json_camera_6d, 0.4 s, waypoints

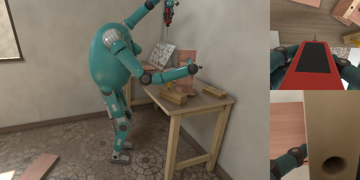R 402 -195 1273, 17 -27 95, 0 96 27, 11, tips 0 -13 144, 12 14 146, -12 14 146. L 261 -550 1305, -2 92 38, 33 37 -87, 35, tips 0 25 144, 12 -27 146, -12 -27 146. Base. Camera 1325, 1 -91 -41
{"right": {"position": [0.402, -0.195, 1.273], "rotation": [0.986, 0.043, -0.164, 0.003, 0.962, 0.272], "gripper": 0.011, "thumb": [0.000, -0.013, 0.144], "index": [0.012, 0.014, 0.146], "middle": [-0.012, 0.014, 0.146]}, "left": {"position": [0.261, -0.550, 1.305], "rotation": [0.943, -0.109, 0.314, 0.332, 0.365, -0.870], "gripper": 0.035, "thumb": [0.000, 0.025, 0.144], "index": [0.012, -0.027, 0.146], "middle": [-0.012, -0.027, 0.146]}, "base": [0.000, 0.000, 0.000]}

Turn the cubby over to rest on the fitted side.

{"right": {"position": [0.397, -0.178, 1.248], "rotation": [0.986, 0.034, -0.166, 0.035, 0.917, 0.398], "gripper": 0.000, "thumb": [0.000, 0.026, 0.116], "index": [0.012, -0.024, 0.121], "middle": [-0.012, -0.022, 0.123]}, "left": {"position": [0.259, -0.552, 1.304], "rotation": [0.943, -0.110, 0.313, 0.332, 0.365, -0.870], "gripper": 0.020, "thumb": [0.000, -0.019, 0.116], "index": [0.012, 0.011, 0.129], "middle": [-0.012, 0.011, 0.129]}, "base": [0.000, 0.000, 0.000]}
